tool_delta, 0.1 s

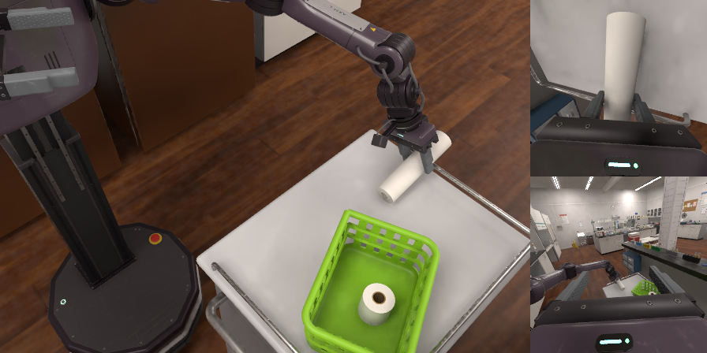R -242 361 485, 96 8 28, 28 1 -96, 110. L 348 851 709, 39 91 -15, -55 36 75, 50. Camera 1818, 0 79 62, 100 0 0

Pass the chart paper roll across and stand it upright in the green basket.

R495510513500498502469 L498489476501501498490
